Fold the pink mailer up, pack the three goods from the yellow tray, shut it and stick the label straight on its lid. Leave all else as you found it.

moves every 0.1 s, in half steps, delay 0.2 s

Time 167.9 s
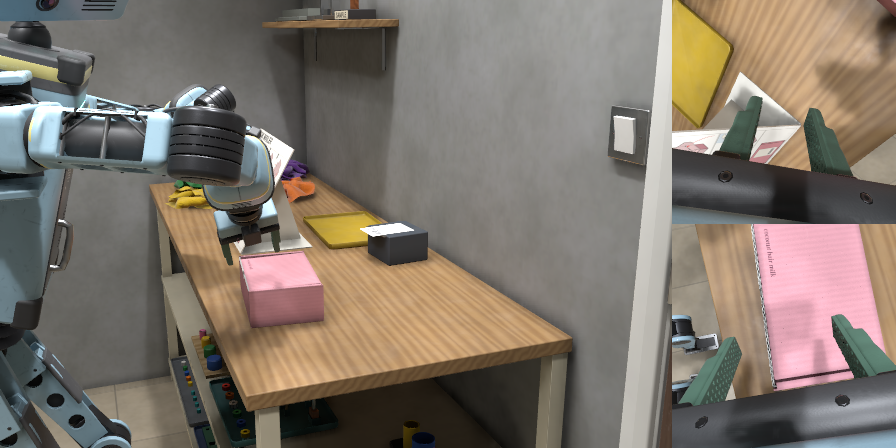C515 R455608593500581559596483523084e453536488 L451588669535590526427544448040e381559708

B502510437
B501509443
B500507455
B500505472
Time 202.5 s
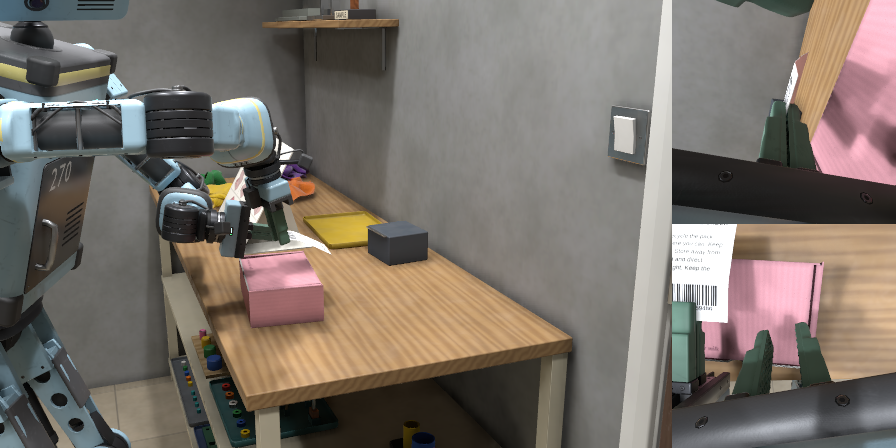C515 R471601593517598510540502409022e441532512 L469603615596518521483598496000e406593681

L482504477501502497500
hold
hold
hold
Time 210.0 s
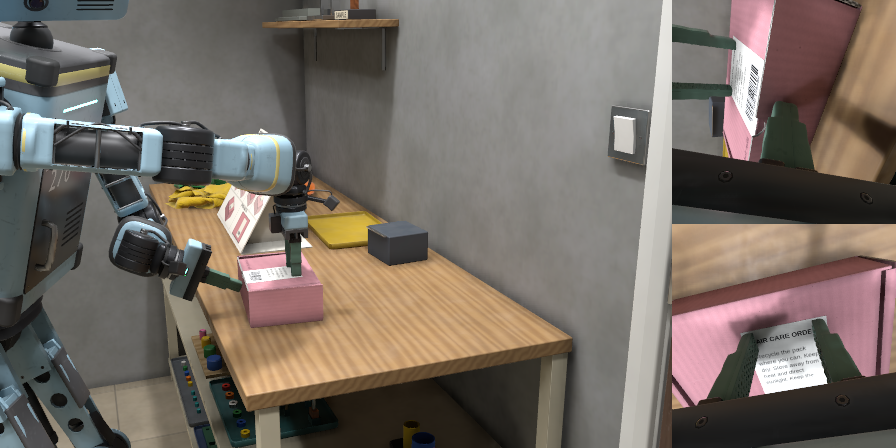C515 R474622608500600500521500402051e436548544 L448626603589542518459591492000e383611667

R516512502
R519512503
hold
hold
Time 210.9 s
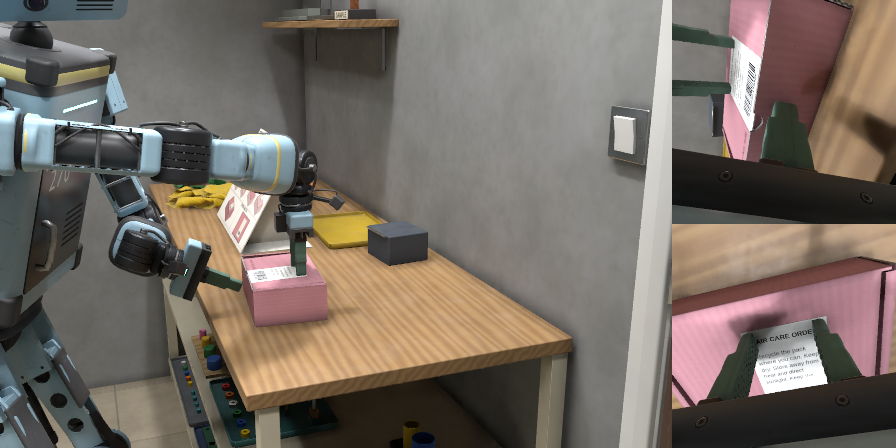C515 R477622608499600500521500402051e434549547 L448626603589542518459591492000e383611667

R466512491
R485520496500500500500
R496516500
hold
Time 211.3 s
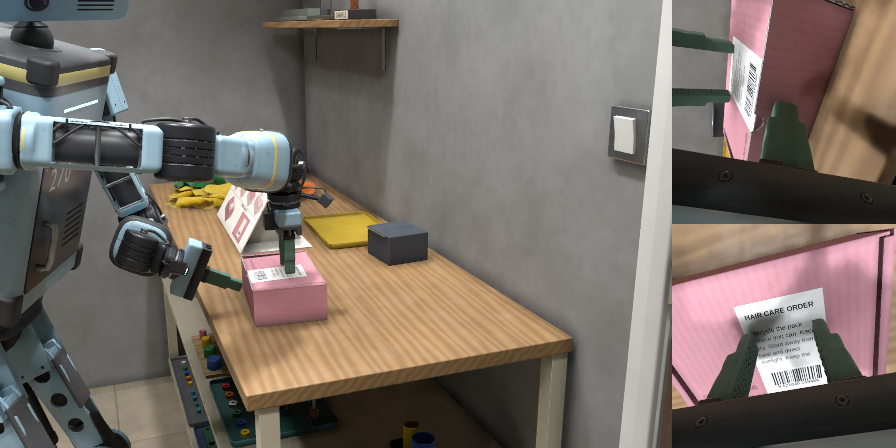C515 R471621607500600500521500402051e437547541 L449625603589542518459591492000e383611667

R496496500
R488486498
R466486493
R447496488
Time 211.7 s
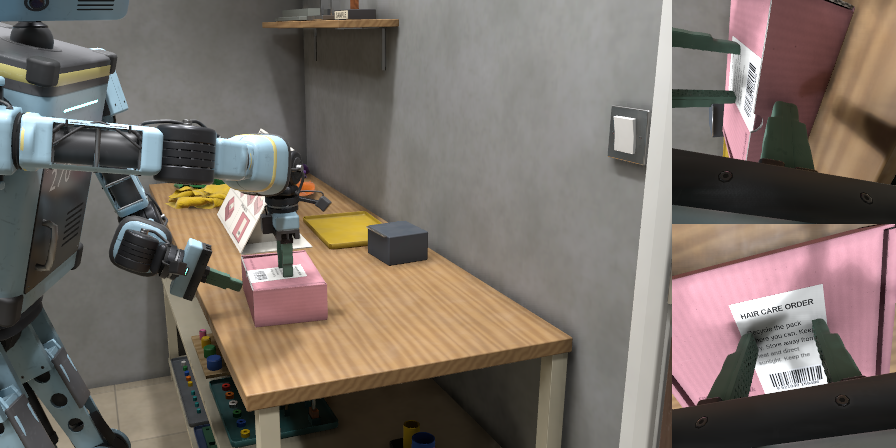C515 R470622607500600500521500402051e437547540 L449626603589542518459591492000e383611667

R457512490
R481522495
R496518500
R500504500
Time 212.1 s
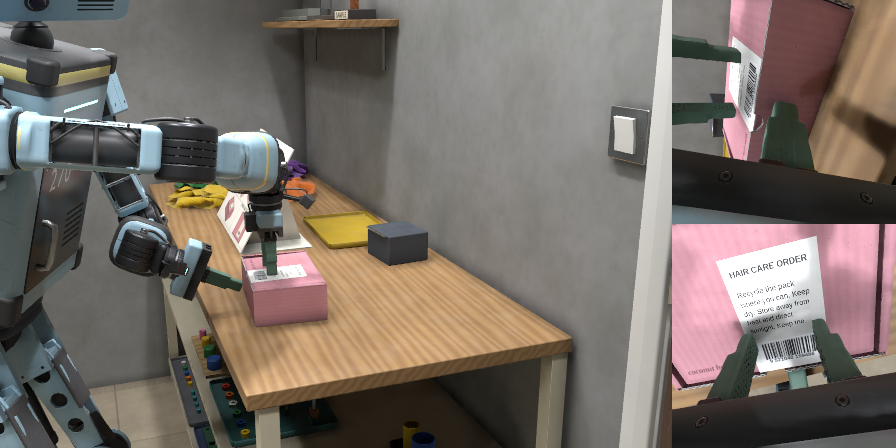C515 R461621605500600500521500402051e439546534 L449626603589542518459591492000e383611667

R497494499
R493484499e503482497
R481484495
R469496494
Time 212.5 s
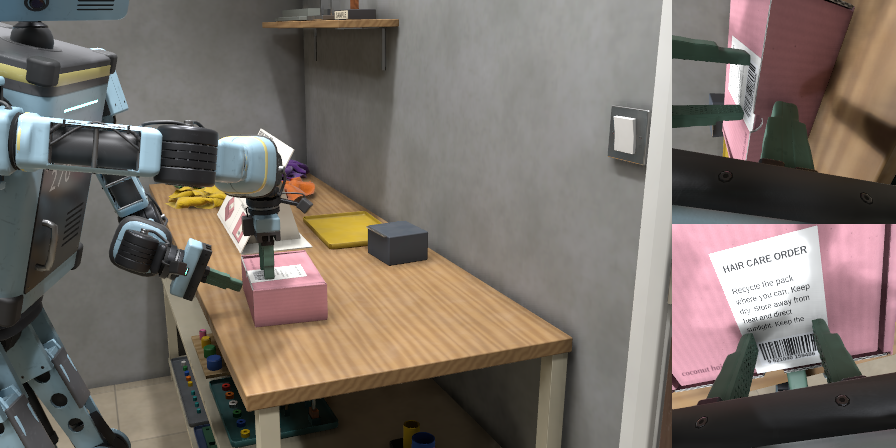C515 R460622605500600500521500402051e439547534 L449626603589542518459591492000e383611667

R475514493
R488522497
R497516499
hold
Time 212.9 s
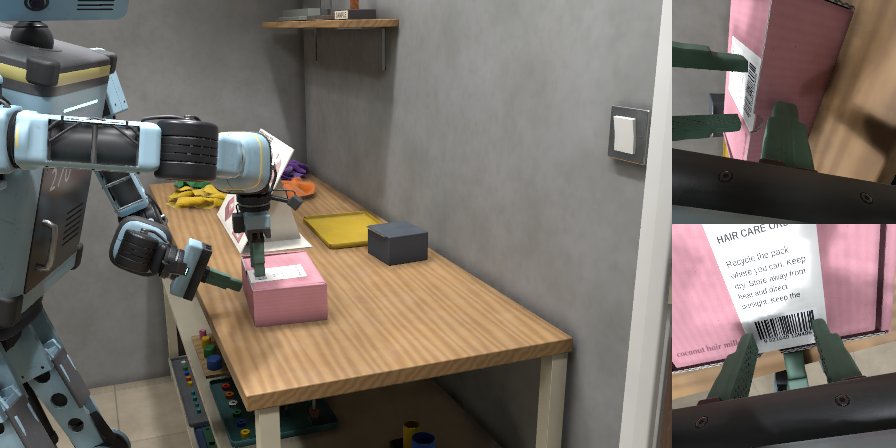C515 R456621604500600500521500402051e439545532 L449626603589542518459591492000e383611667

hold
R498480501 L488494498498500501520
R500454500500500500509 L479482496499498503540
R511428495500500496500 L478456499498498512500
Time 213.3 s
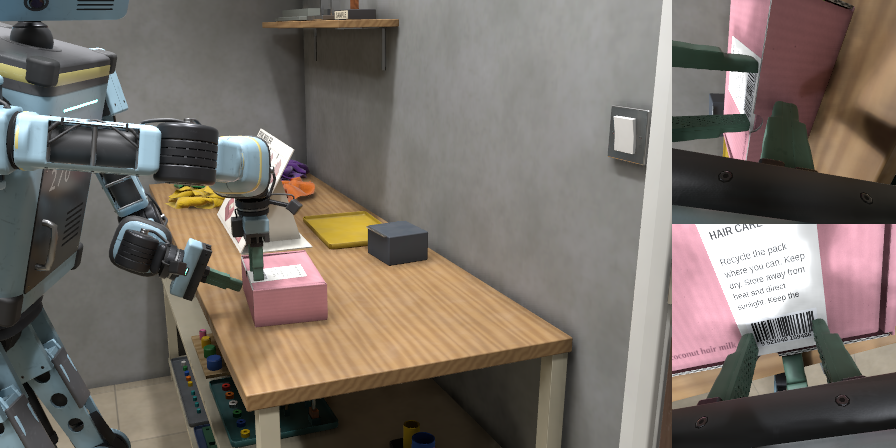C515 R455622604500600500521500402051e439546532 L448626603589542518459591492000e383611667

R519416489501500493513e507444482 L484436503495498524540e489510474
R525412487502500490500 L492426508494498531526e482516453
R524418490502500490500 L497430508495498528500e484518437
R513450494 L500456504496498517500e493512453
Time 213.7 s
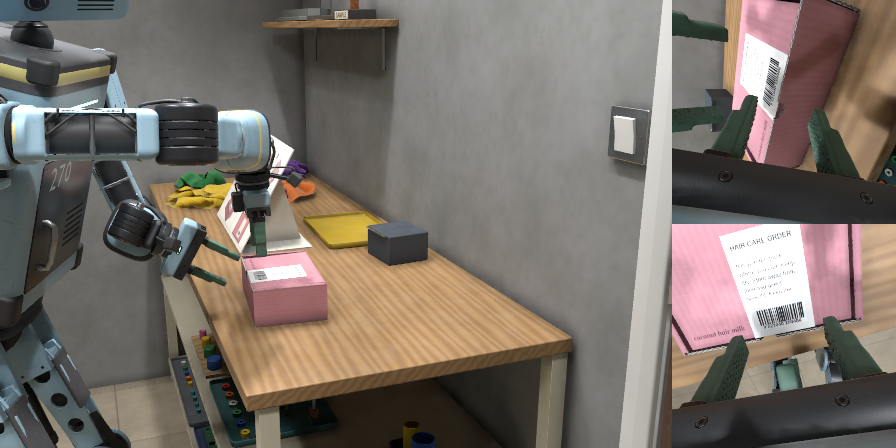C515 R458606602504600501521500402070e440537529 L444615603583553518448585489055e382612664

R504482498 L499484503
hold
hold
L500500500500500500500
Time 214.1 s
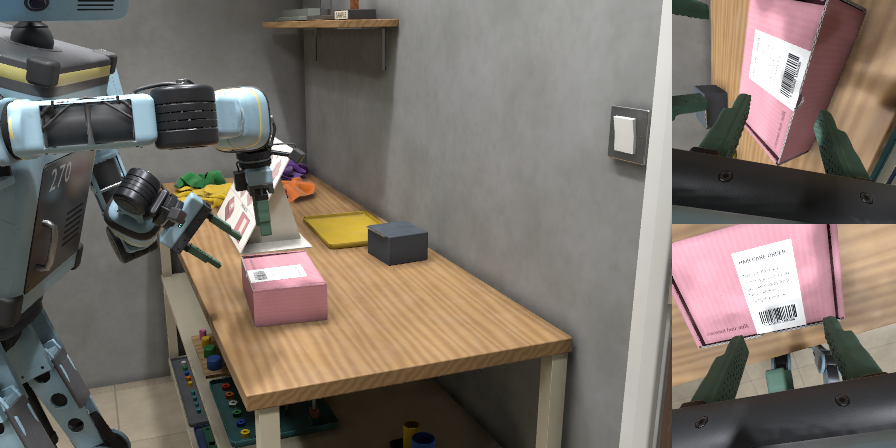C515 R460598601507600502521500402070e441530526 L444607604577562517440579487060e380615655

hold
hold
hold
hold
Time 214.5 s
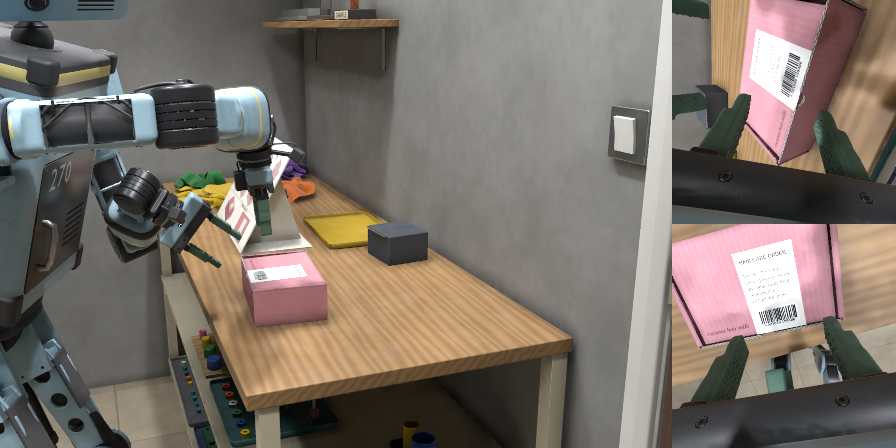C515 R461597601507600502521500402070e441530526 L444607604577562517440579487060e380615655

hold
hold
hold
hold
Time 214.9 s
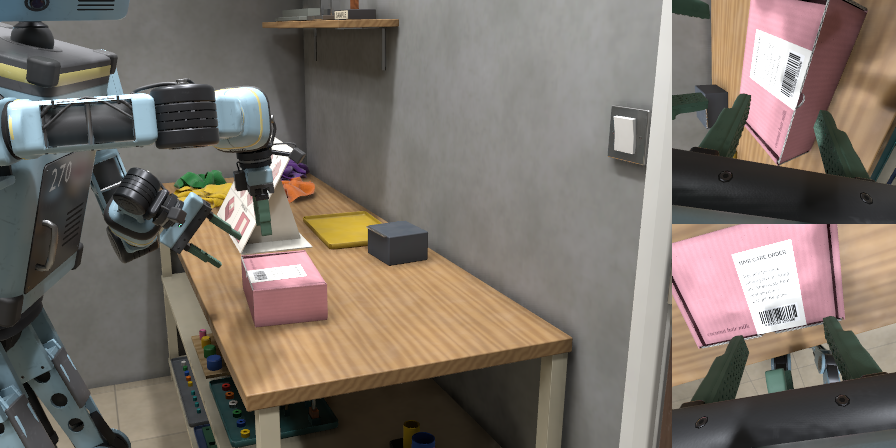C515 R461597601507600502521500402070e441530526 L444607604577562517440579487060e380615655

done
